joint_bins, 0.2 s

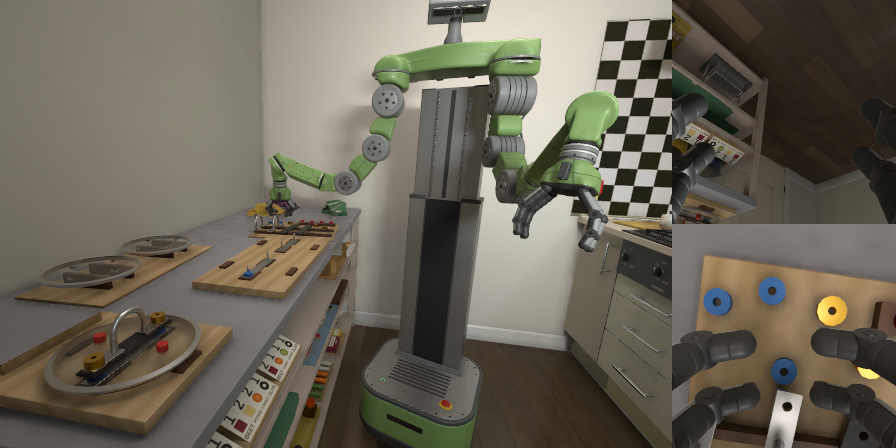R joints 75 12 15 82 117 125 -69, 124 -676 57, -28 -20 -94, -57 82 0, 30, tips 18 -23 131, 18 23 131, -18 23 131, -18 -23 131. L joints 25 -1 45 86 130 156 -16, 519 331 198, 31 -13 -94, 39 92 0, 96, tips 18 56 147, 18 -56 147, -18 -56 147, -18 56 147. Torso joints 764. Base. Camera 1255 269 344, -85 -49 -22, -50 86 3

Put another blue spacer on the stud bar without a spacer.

128 130 120 124 138 112 141 59 128 128 128 128 128 128 128 128 128 128 128 128 128 128 128 128 128 128 128 195 128 128 128 128 128 128 128 128 128 128 128 128 128 128 128 128
